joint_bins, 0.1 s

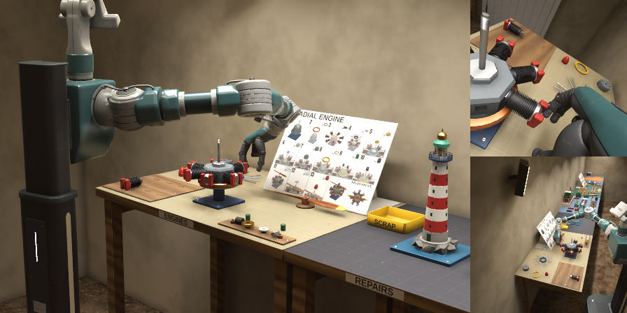R joints 106 65 -120 80 -42 68 109, 514 -308 903, -14 4 -99, 27 96 0, 46, tips 15 16 125, 23 77 125, 6 77 125, -10 41 66, -22 39 59. Torso joints 639. Base. Camera -1440 -1361 1433, 85 48 -22, 50 -87 0

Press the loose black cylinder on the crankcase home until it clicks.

130 133 128 136 125 126 132 121 128 128 128 128 128 128 128 128 128 128 128 128 128 128 128 128 128 128 128
